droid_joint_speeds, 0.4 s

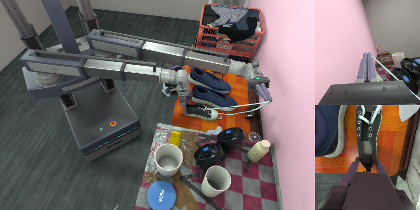R joints -49 177 156 -1 -78 5, 572 416 33, 16 14 -98, 69 -72 0, 48. L joints 40 209 208 105 -78 73, 859 560 325, 77 -58 25, -53 -81 -23, 1. Torso joints 356. Camera 1034 -57 912, -52 31 -80, 53 85 -1

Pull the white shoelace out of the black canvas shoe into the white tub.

[0.00, 0.000, 0.000, 0.00, 0.00, 0.00, 0.51, -0.01, 0.001, 0.001, 0.19, 0.00, -0.05, 1.00, 0.000]
